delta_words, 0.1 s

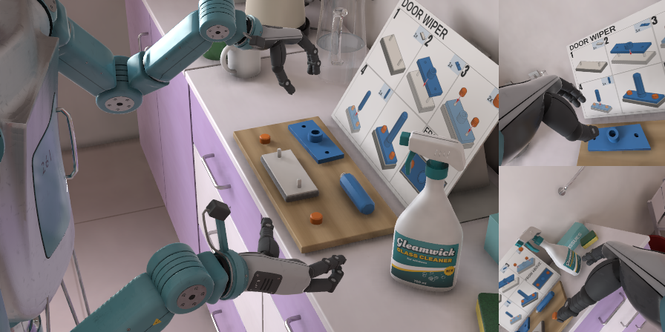R 62 754 927, 34 21 92, 86 33 -39, 96, tips 15 -12 123, 21 106 124, 4 106 125. L 88 754 1436, 39 92 -8, -68 23 -70, 53, tips 15 -13 124, 21 -81 126, 4 -81 125. Base. Camera 1710, -1 55 83, 100 2 0

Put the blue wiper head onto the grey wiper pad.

L right 9 down 21 near 4 tipaway 2 cw 7 tipleft 6 open 1t500500500i500500500m500500500
